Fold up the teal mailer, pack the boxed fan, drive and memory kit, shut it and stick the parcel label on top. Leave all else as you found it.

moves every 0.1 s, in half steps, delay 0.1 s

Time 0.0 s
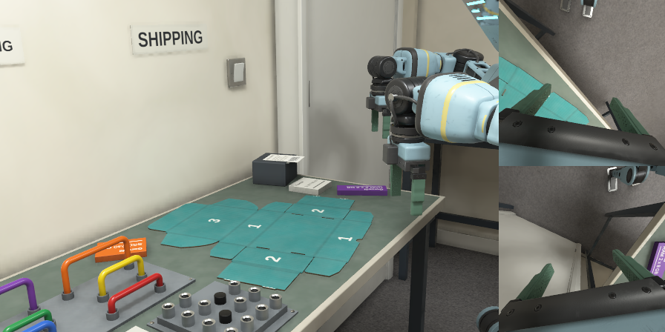C514 R604587663501600500504500400110e678534683 L574587495500600500504500400110e613541429

hold
B501501499
B503504496
B506509492
B510513487
B514517483
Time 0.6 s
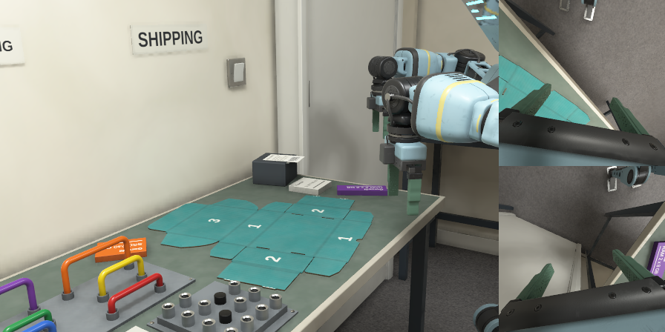C514 R605586661501600500501500400110e679534680 L570587494500600500501500400110e608541428

B516521480
B519524477
B522527474
B524530471
B525532469
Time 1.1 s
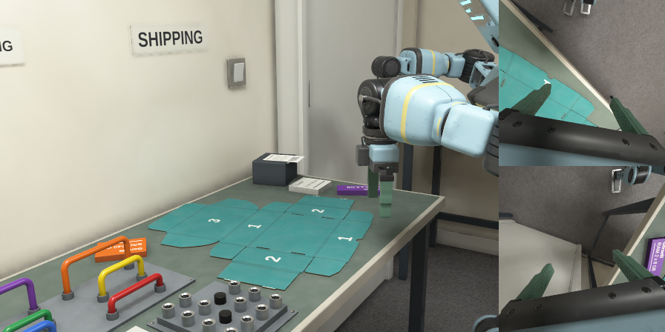C514 R605587656501600500492500400110e681534667 L556587492500600500493500400110e587541423

B527534467
B528535465
B529536464
B530536464
B530536464
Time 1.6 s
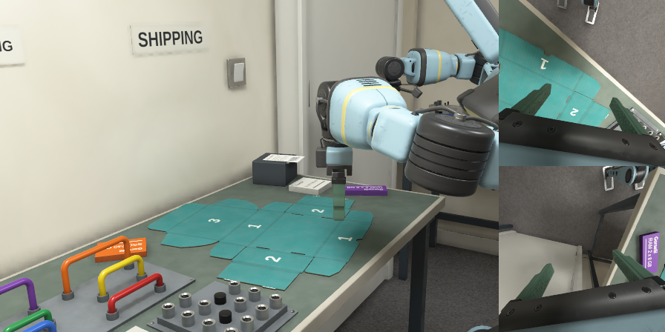C514 R606586647501600500479500402110e683534648 L536587492500600500480500402110e557541419

B529536465
B528535466
B527534467
B525532468
B523529471
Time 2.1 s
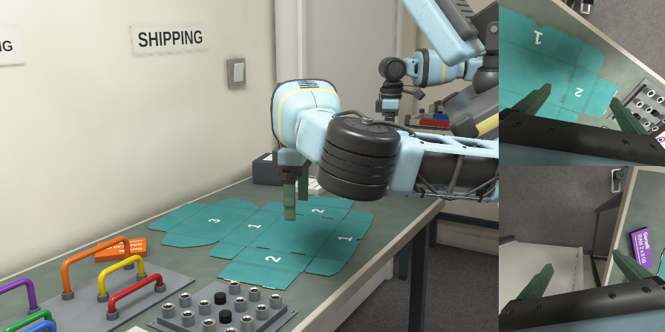C514 R606586639501600500467500406110e682534630 L515587494500600500467500406110e528541419

B521526474
B518523477
B515520481
B513516485
B510512488
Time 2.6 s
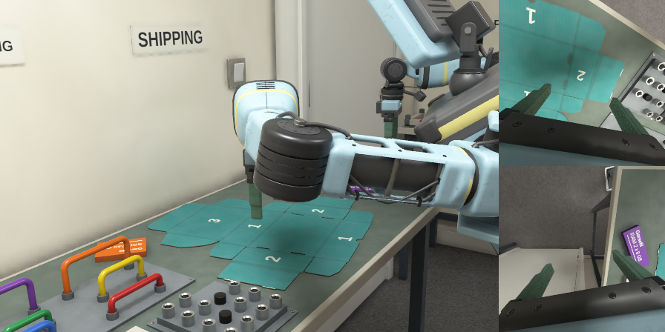C514 R605586634501600500459500409110e680534619 L503587497500600500459500409110e509541421

B506508492
B503504496
hold
hold
hold
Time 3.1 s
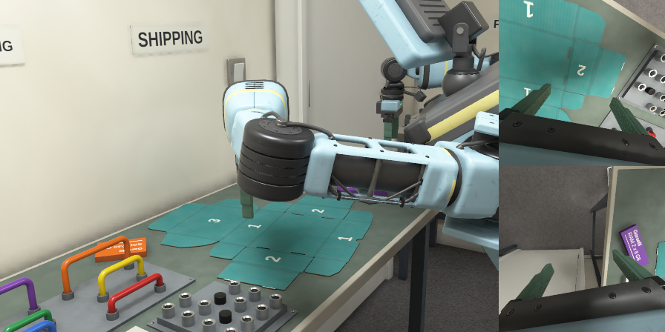C514 R605587634501600499458500409110e680534617 L501587498500600500458500409110e505541422

hold
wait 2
R500502500 L500502500
Re501492502 Le500494500
hold
Re499484503 Le502486499
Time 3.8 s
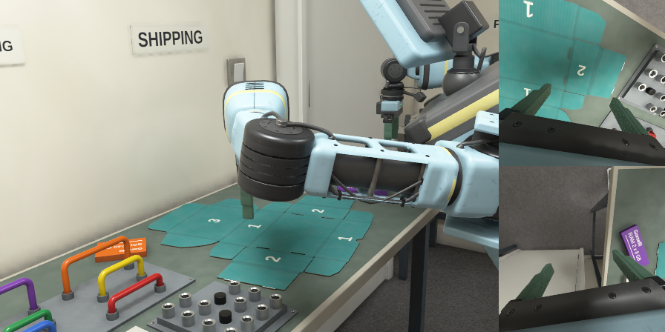C514 R605586634501600500458500409110e680532617 L501587498500600500458500409110e506540422

R500504500e499482503 L500504500e502486499
Re499478503 Le502482499
Re500480504 Le502482499
Re500476504 Le504478498
Re498476505 L500502500e504478498
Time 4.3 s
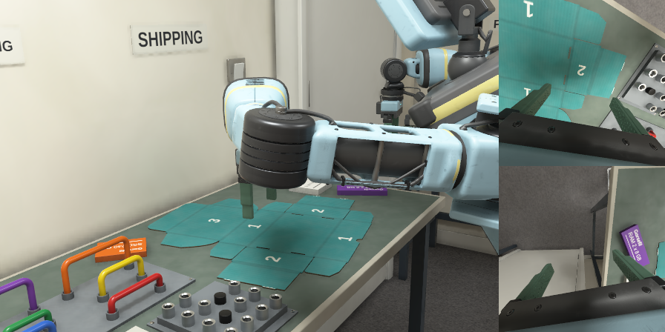C514 R605587634501600500458500409110e680527618 L501587498500600500458500409110e506535421

R500502500e498476505 L500504500e504478500
Re498476505 Le504476500
Re498476505 Le504474500
Re496476506 Le505472502
Re496478506 Le505472502
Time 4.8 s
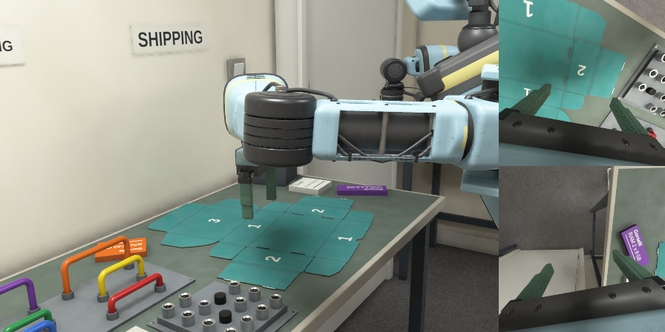C514 R605587633501600499458500409110e680520619 L501587498500600500458500409110e508528421

Re496480506 Le508474503
Re496484506 Le508474503
R499498503e497484504 Le508472503
Re497488504 L500500500e509476505
Re499490503 Le508480503
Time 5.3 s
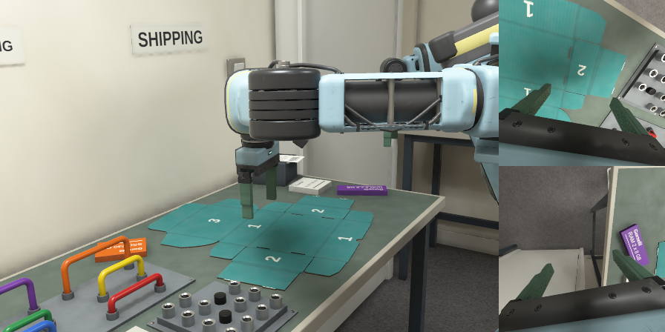C514 R605587634501600499458500409110e679516621 L501588498500600499458500409110e510521422

Re498490501 Le508480503
Re498494501 L502502499e506486504
R498496501e500494500 Le506484504
R500496500 L500498500
hold
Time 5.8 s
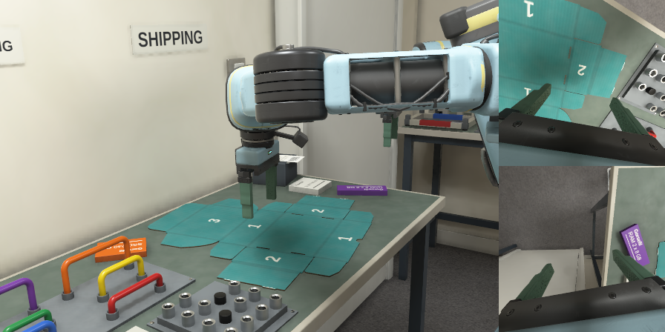C514 R605587634501600500458500409110e679514621 L501587498500600500458500409110e511517423

hold
hold
hold
hold
hold
R497502499
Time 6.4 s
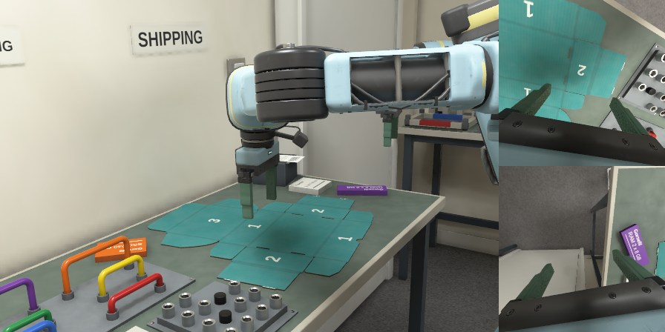C514 R605587633501600500458500409110e679514621 L501587498500600500458500409110e511517423

R491506495496502502500
R481512489495504503500
R471518485493506504500
R458522478489506505500
R446524471487506506500e462540510
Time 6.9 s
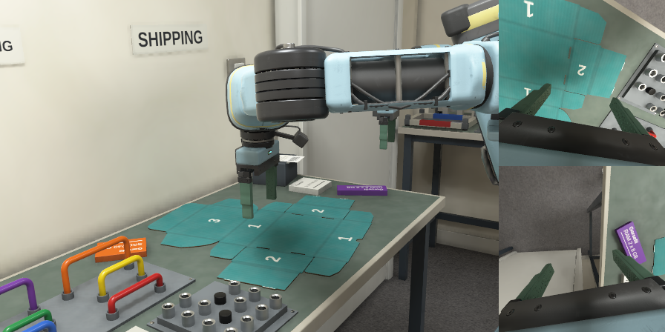C514 R598591630498600493454493411110e675521622 L501587498500600500458500409110e511517423

R435526463487506504500e452540510
R423524457487506504500e438544510
R416524447486504503500e427546509
R406514444487500502500e419538507
R400506437489498501500e406528504
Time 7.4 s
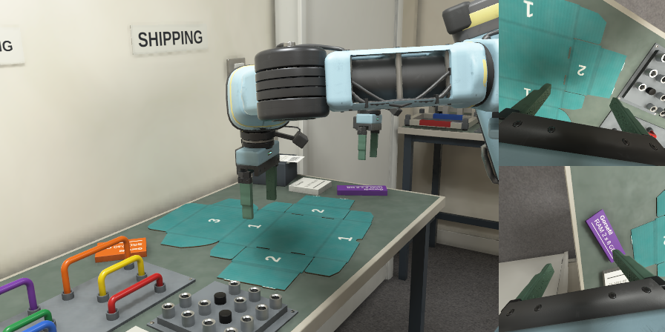C514 R577597617495598481451481415110e656532625 L501587498500600500458500409110e512517423

R399498434493498499500e399518498
R400490433499496498500e395506494
R401484435502494499500e395494489
R407478437505494497500e395482485
R415470441510496497500e398472479
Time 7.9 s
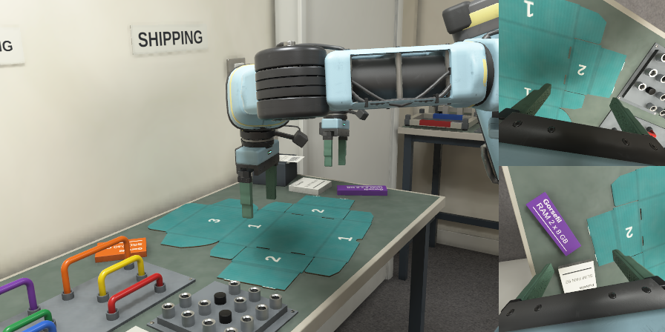C514 R550594599498598480455481413110e627533622 L501587498500600500458500409110e512517423

R425466448512496497500e407464474
R433464455514496497500e418460473
R441466462515496499500e429460473
R452466470513498500500e443460475
R460468477513498500500e452462475
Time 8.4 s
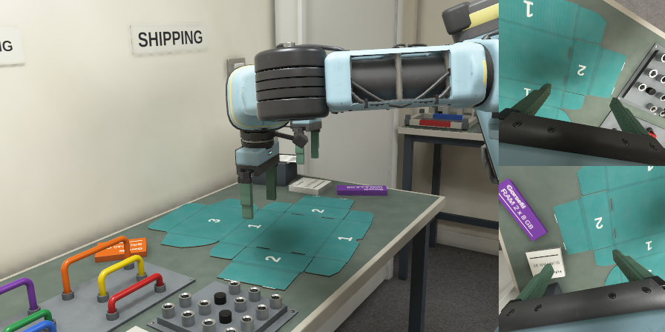C514 R533586588500600492457493410110e606522615 L501587498500600500458500409110e512517423

R472478483512498501500e463470478
R479482488509500500500e477478485
R488488495504500500500e487488491
R496496497
R500498500501500502500
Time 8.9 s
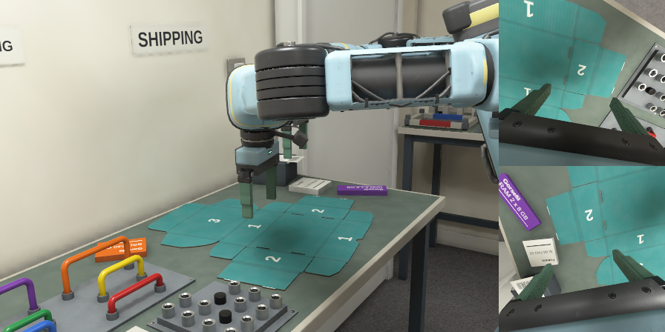C514 R527581585500600500458500409110e600517611 L501587498500600500458500409110e512517423

R500500500
hold
R496504502 L498502505
R480526514 L487512546507500496500
R464554527500500500460 L472526594516500492460
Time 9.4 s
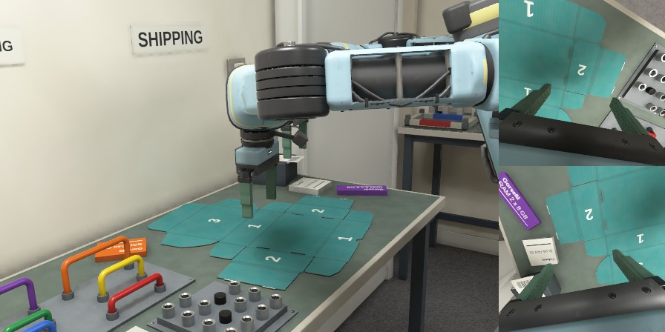C514 R526583586500600500458500409110e599519610 L500588502501600502458502409110e512518427

R466578526499500498460 L466540617522500489460
R477586518500500500460 L468550616524500490460
R488588508501500502460e487540482 L476574592522500491460
R495586504501500502460e488538484 L484592563521500492460
R497556504500500500460 L491568531514500497460
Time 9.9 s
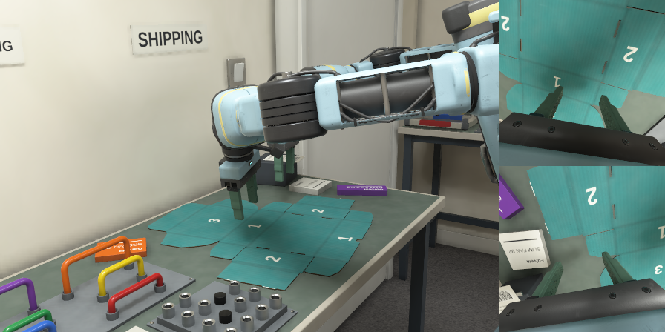C514 R520603590500600500458500409059e593530605 L493602527510598519459522411053e516534447

R500520500500500500460 L496528511506500499460
R498496501501500502463 L497498504503500501469
R502500499
hold
hold
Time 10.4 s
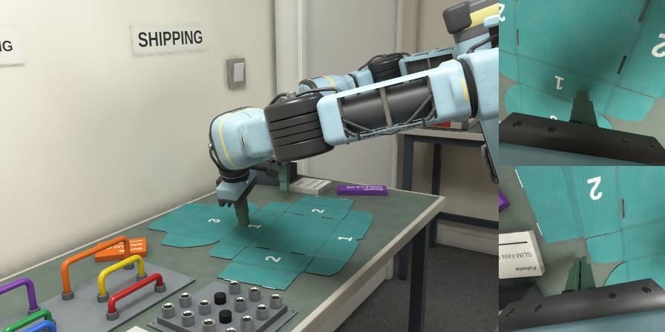C514 R520608590500600500458500409000e593531604 L492608529511597524459526412000e516536448

R505522502 L500520500
R513544503 L500536500498500501500
R510546502 L501540502
R500530500 L499528503
R497516495 L502518499
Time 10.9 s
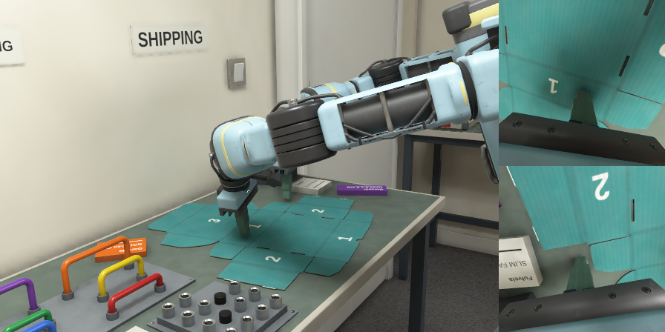C514 R522616590500600500458500409000e593536603 L492615530511597523459525412000e518540450

R496508493 Le501500502
R494508487
R490506480 L502514499
R489506477
R491502482
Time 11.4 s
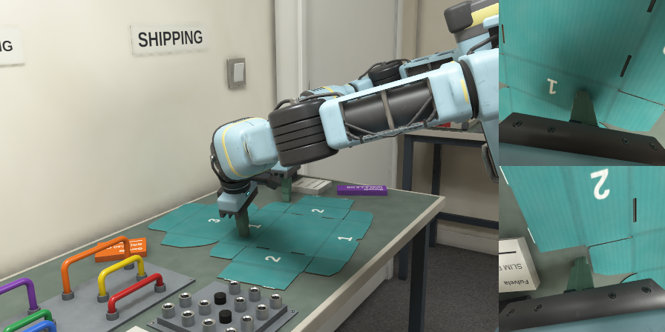C514 R521617589500600501458501409000e592536602 L492615530510597523459525412000e518539451

R494496487
R496488491
R496476491
R495470489
R493466486
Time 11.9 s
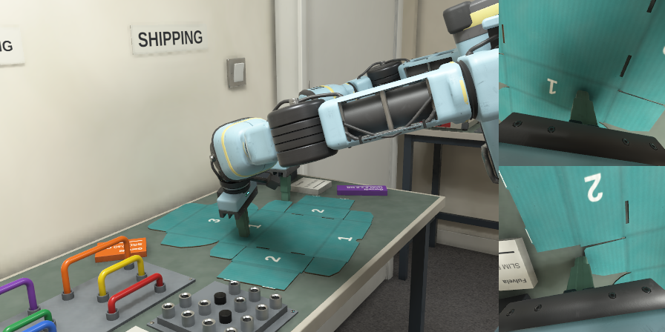C514 R521614588500600501458501409000e592534603 L492615530510597523459525412000e518539450

R491462482e495476503
R489462477
R486462471
R481470460491498504500
R475482450484498508500
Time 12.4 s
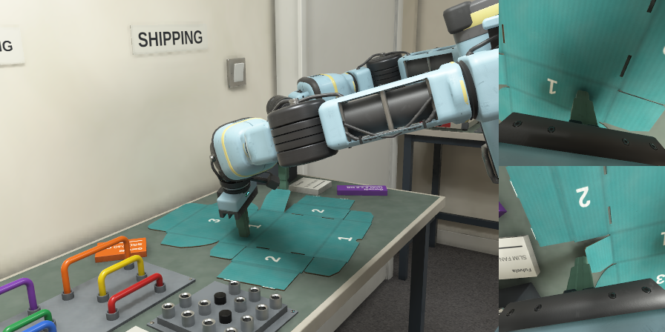C514 R518604583500600500458500409000e591529602 L492615530510597523459525412000e518539450

R472494443476500510500
R472502443472500511500
R473504449469500515500
R475512450471500514500e505524496
R477524453480500510500e494522487
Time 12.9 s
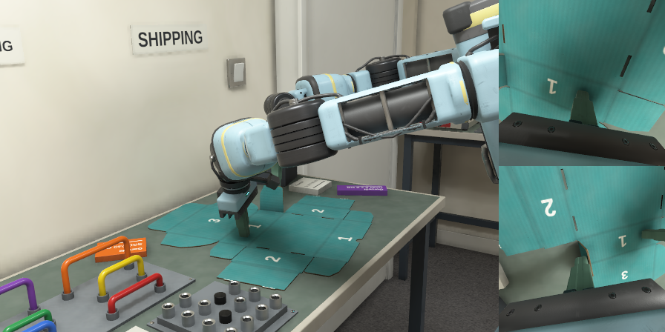C514 R512603568489597477459474412000e591535601 L492615529510597523459525412000e518539450

R477532458487498506500 L499510494
R481540467 L486492467492500502500
R487540478500500500500 L469474433485500505500
R493540486509502496500 L454472407480500510500
R498538492516500492500 L449482391478500511500e483466444
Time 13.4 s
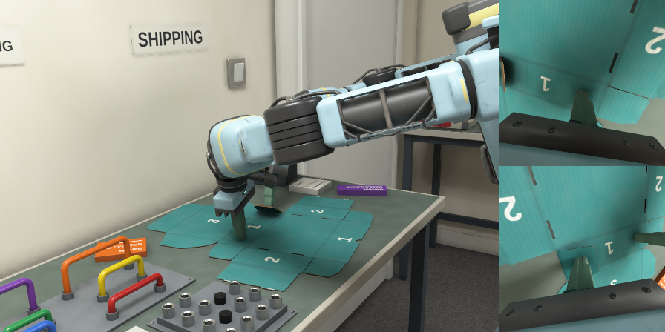C514 R507612559487594470460467414000e586541594 L487611520507598516459518411000e515535443

R499526498513500496500 L446490386478500511500e488468444
L451492395479500508500e491476451
L468498435485500505500
hold
L498500501
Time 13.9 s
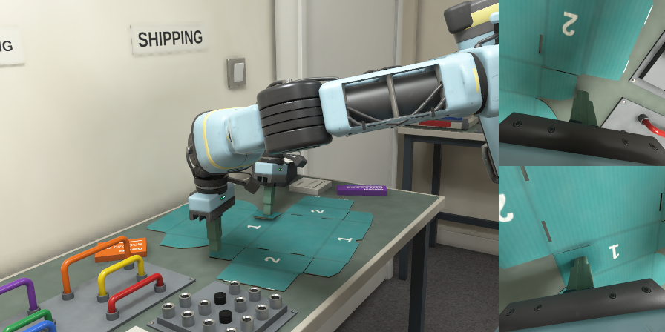C514 R507614559489597477459474412000e585540592 L476609496499600500458500409000e513530433

hold
L498504501
R500512500 L497520499
L499536498
L499536498
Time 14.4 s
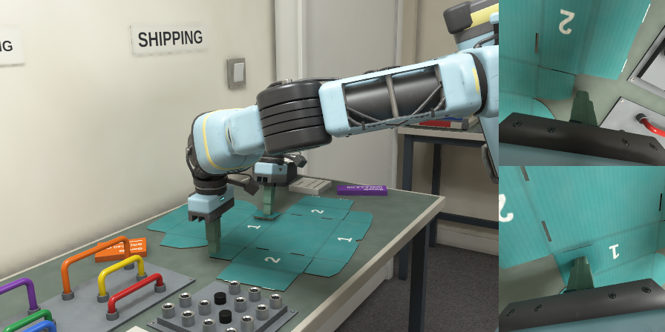C514 R507614559489597477459474412000e585540592 L477613496500600500458499409000e513532433

L498528501
L500520504
L502510508
L504512513
L508510521
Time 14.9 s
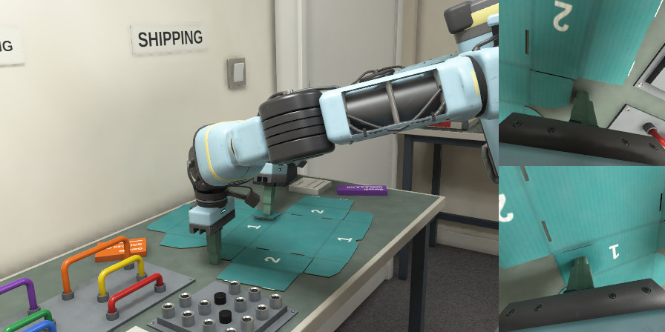C514 R507614559489597477459475412000e584540592 L477616495499600499458499409000e514534435

L510508524
L508506521
L504500513
L504490509
L504480507
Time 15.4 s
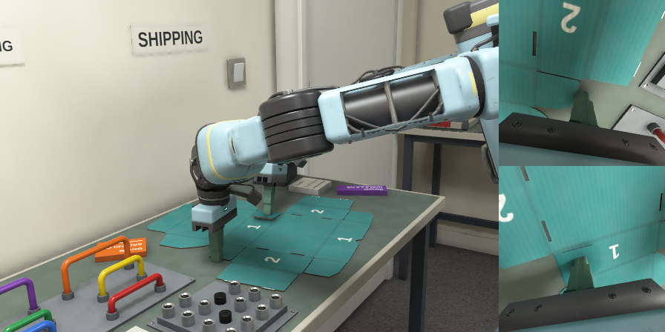C514 R507614559489597477459475412000e585540592 L478616498499600498458498409000e514534436

L503472510
L504468513
L506464517
L511462522e496474506
L514464529504500498500
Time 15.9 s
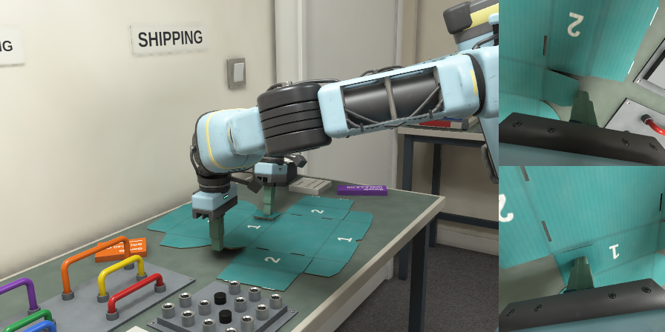C514 R507614559489597477459475412000e585540592 L478607500499600499458499409000e513529436

L519472540509500496500
L523482551516500492500
L526494558523502489500
L525500557527500487500
L524506553529500486500
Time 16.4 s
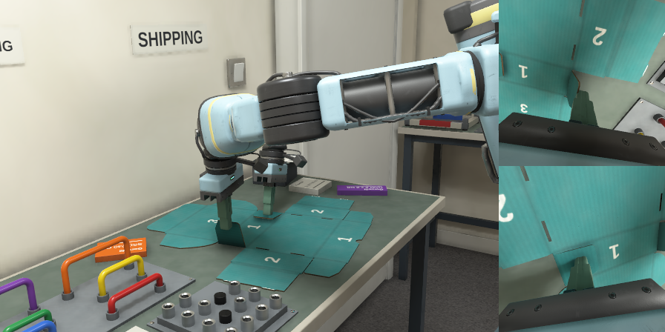C514 R507614559489597477459474412000e585540592 L484601511505599512458513410000e513530437

L523514551529500486500
L521524548522500489500
R502504499 L518534542513500494500e507522523
R502462490 L515540535
R509422478 L510540524500500500500
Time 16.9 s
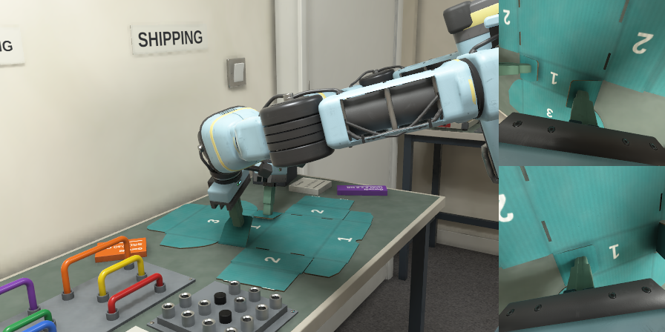C514 R507612558489597477459475412000e585539593 L490609525514594530460534415000e515537441

R543438465e522464540 L507538514491500504500
R584486454e540484550 L505532506484500508500
R606514453e548502548 L506478504
R606518453e546506540 L514428497495500503500
R607520450e540510532 L536428465493500504500
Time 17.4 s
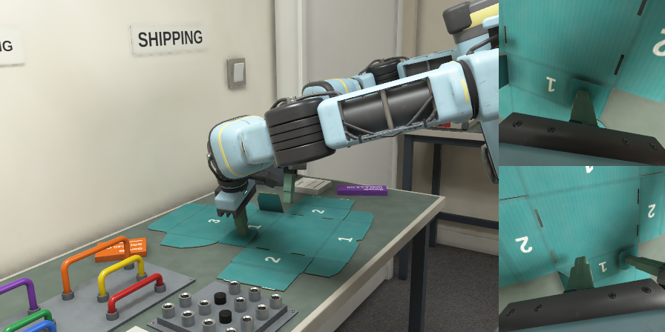C514 R525605548489597477459474412000e595535605 L492609527511597523459526412000e515534445

R606520448e535512525 L560464428487500506500
R606520448 L571490409486500507500
R597518452 L570500406485500505500
R562512472 L562514399485500505500
L551522395487500504500e504490422
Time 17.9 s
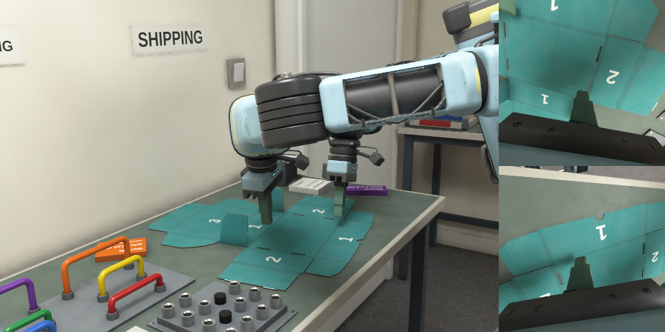C514 R553610535489597477459474412000e602539609 L508601507505599512458513410000e512527424

L546526390488500503500e509492422
L546526393488500503500e513498422
L547526392488500503500e516502423
L545522400490500503500e519502430
L528514439494500501500
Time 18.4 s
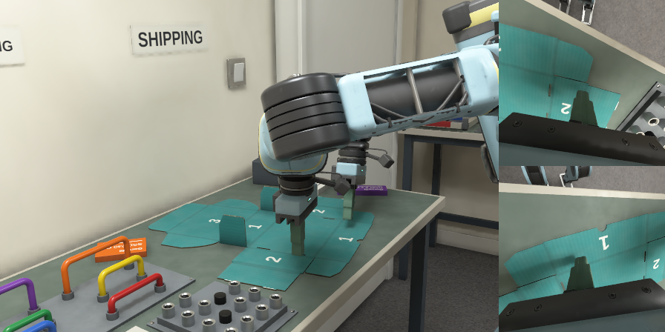C514 R554610534489597476459474412000e602539609 L522608475500600501458501409000e516526403

hold
R500502500
hold
L500500500
hold
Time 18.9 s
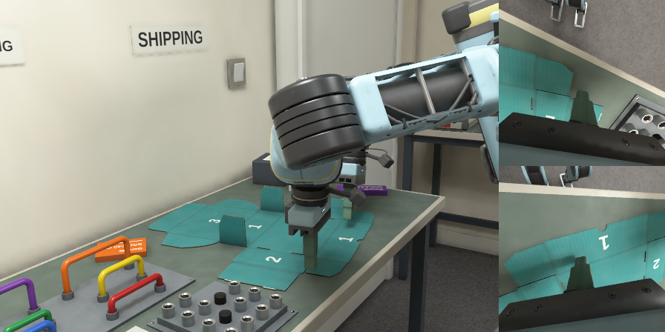C514 R553610534489597476459474412000e602539609 L524609473500600500458500409000e517526401

R502510499 L503510501
R504524500 L504528505
R507532501 L505536506
R504530500 L503532505
R500522500 L502524504
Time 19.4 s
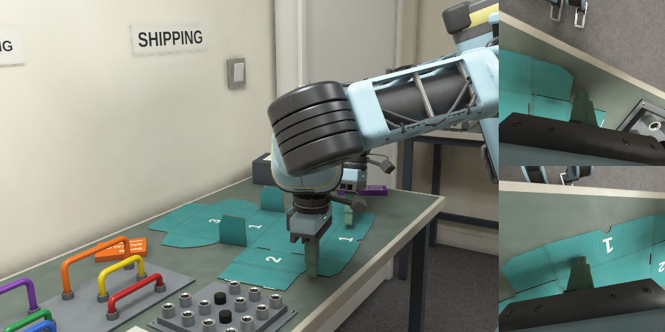C514 R554615534489597476459474412000e603542609 L524614474500600500458500409000e517530403

R500514500 L503514505
L504510509
L509510518
L511508522
L511508522
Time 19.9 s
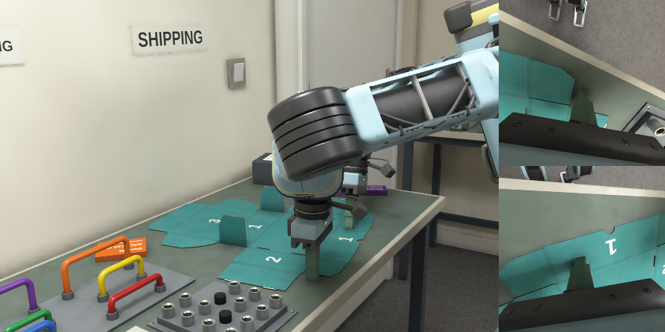C514 R554615534489597477459474412000e603542609 L525616475499600499458498409000e516531406

L508502516
L505494511
L504484509
L504474509
L505470511e496480502
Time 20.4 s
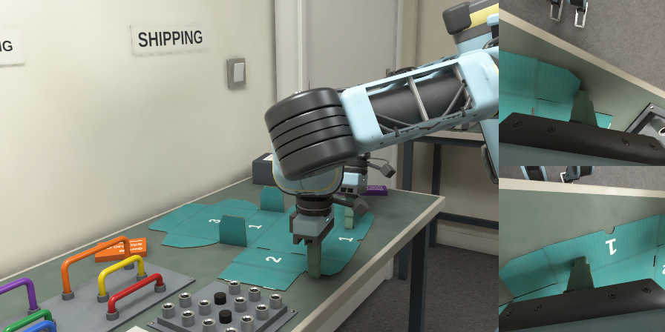C514 R554615534489597477460474412000e603542609 L526614476500600499458498409000e516530406

L507466514
L510462520
L512462525
L517466534505502497500
L520476546513502494500
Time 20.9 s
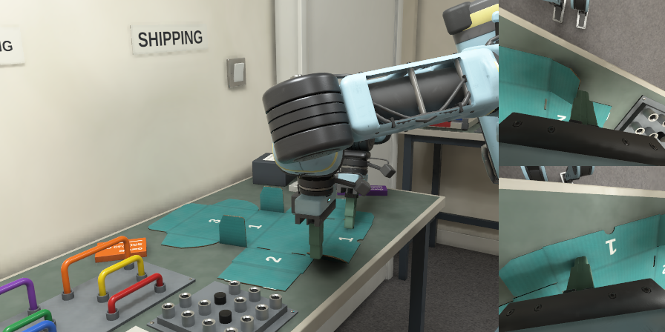C514 R554615534489597477460474412000e603542609 L528603481500600500458500409000e514525409

L525488555520500490500
L525498557525500488500
L524500553530500488500e504516494
L523508551531500487500e505520491
Re496498497 L522518549525500488500e505528502
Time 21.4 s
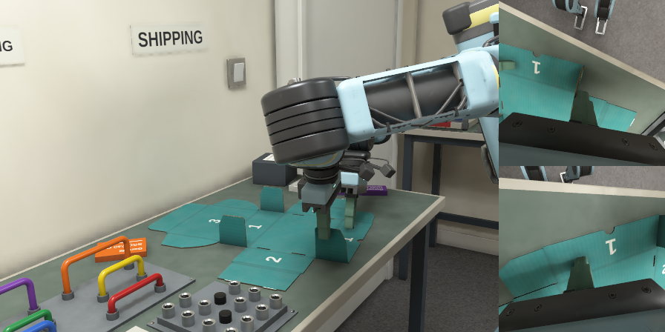C514 R554615534489597476460474412000e603542609 L535602495510597523459525412000e515529410

L520528546516500492500e503532516
R508500516503502496500 L518534540509500496500e502530526
R523480547510502493500 L514540529e501528529
R540470581518500491500 L509542518496500502500e500522531
R549474601521500492500 L505542511487500506500
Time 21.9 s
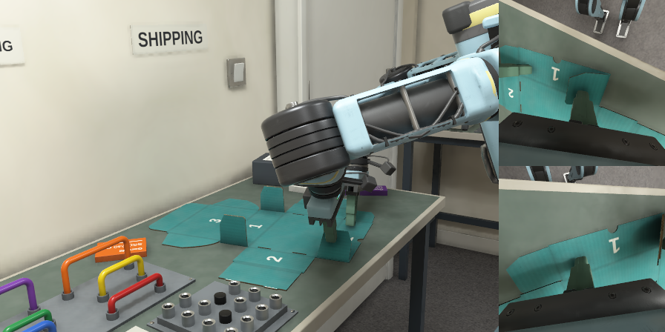C514 R559612544492598484458482411000e607536613 L539611504514595529460532414000e515537417

R555488611522500489500 L503532505486500507500
R554492614522500487500
R540494587517500489500e545472525
R518498540509500496500
R503500510
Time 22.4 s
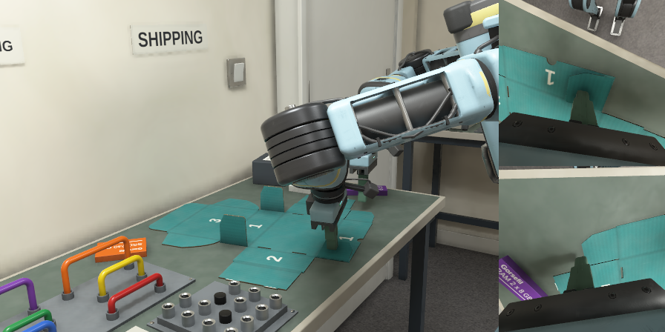C514 R570609567500600499458499409000e621529621 L539613505511597524459526413000e515537421

hold
hold
hold
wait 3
R497520504
R496536506 L502512499
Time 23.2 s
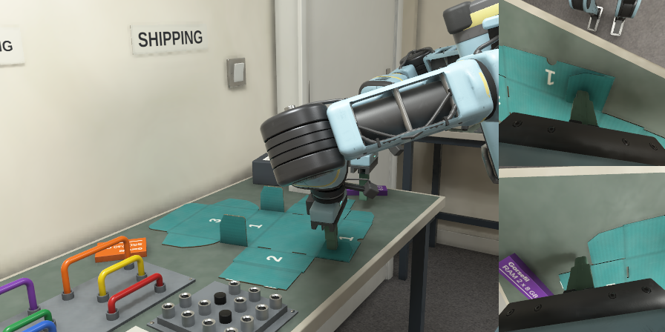C514 R570611568500600500458500409000e620530621 L539613505511597524459526413000e515537421

R497538504
R496528500500498500500
R496518497
R495510494
R492510488
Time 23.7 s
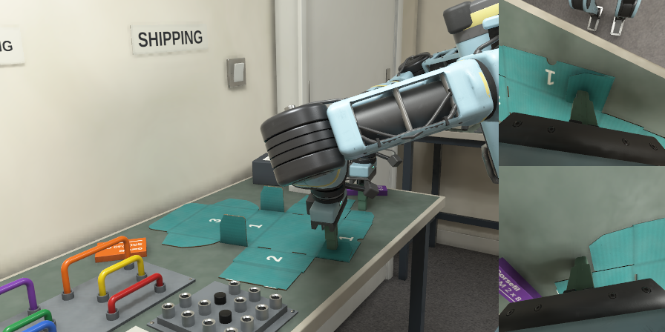C514 R570616568501600501458501409000e619533620 L539613505510597524459526413000e515537421

R490508480
R489508477
R491504482
R493498486
R496490491
